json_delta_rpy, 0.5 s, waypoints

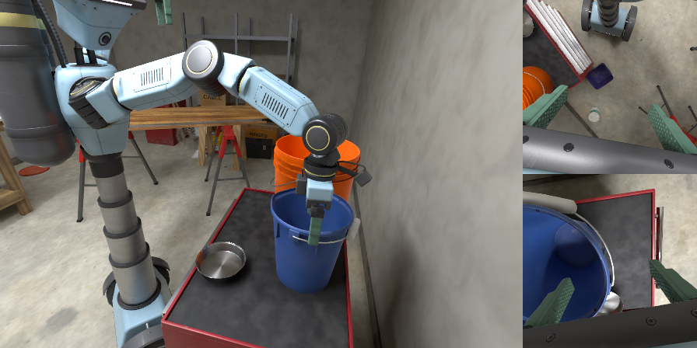R 380 -696 269, 0 -1 -100, -64 -77 1, 104. L 289 80 689, 0 0 -100, 0 100 0, 110. Camera 26 -1038 628, 47 76 -45, 86 -52 3

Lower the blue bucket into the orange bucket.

{"right": {"position": {"x": 1.7, "y": 1.2, "z": -51.5}, "rotation": {"roll": 0.1, "pitch": -0.1, "yaw": 0.0}}, "left": {"position": {"x": 0.0, "y": 0.1, "z": 0.1}}}
